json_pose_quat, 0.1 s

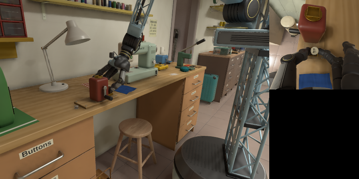R 636 430 52, 19 57 -80, 96 -26 4, 17, tips 0 -21 175, 30 100 175, 0 20 178, -30 100 175. Camera 205 1169 327, 35 -88 -32, -93 -38 3
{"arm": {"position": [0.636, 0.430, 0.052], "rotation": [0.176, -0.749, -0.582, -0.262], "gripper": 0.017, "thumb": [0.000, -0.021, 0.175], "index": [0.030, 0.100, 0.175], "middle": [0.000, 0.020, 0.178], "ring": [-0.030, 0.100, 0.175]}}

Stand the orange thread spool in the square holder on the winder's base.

{"arm": {"gripper": 0.019, "thumb": [0.000, -0.022, 0.176], "middle": [0.000, 0.021, 0.178]}}
